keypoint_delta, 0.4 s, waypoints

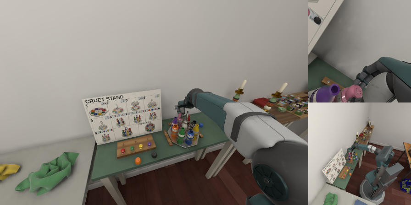R 177 445 524, 3 100 1, -7 -1 100, 25, tips 15 26 124, 24 65 125, 7 66 126. Base. Camera 571, 0 55 83, 100 0 0

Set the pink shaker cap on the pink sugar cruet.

R500505500499499515501500485t501516496i499492498m500492497 B500500500
